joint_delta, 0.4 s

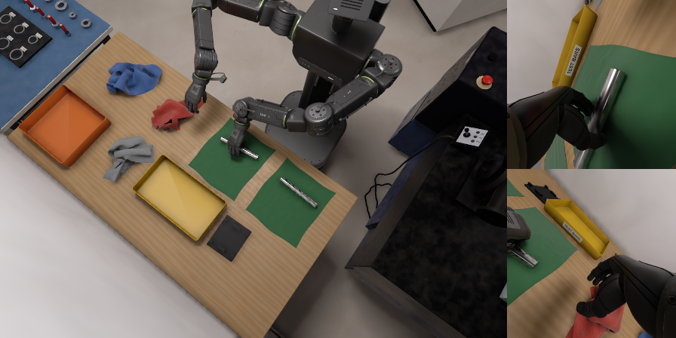R joints 120 80 -118 121 -112 61 -133, 487 -334 954, 0 0 -100, 100 -1 0, 39, tips 13 13 105, 18 65 106, 3 66 105, -10 66 102, -23 68 92. L joints 92 -14 -112 73 58 -81 77, 518 -131 838, 6 37 -93, -98 20 2, 41, tips 13 -12 104, 17 -66 105, 4 -65 105, -11 -66 102, -23 -68 92. Torso joints 651. Base. Camera 874 176 2095, -24 -16 -96, -55 84 0

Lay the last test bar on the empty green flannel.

R501500501500501501499501t500500500i500500500m500500500r500501500l500500500 L520505514512514488493499t500500500i500500500m500500500r500499500l500500500 B500500500
